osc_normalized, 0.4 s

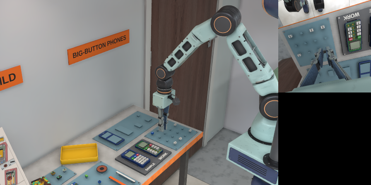R 453 157 62, 0 0 -100, -18 98 0, 12. Base. Camera -467 1121 898, 67 -59 -44, -66 -75 0

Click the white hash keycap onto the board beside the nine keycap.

[-0.338, 0.382, 0.001, 0.000, 0.000, 0.000, 1.00, 0.000, 0.000, 0.000]
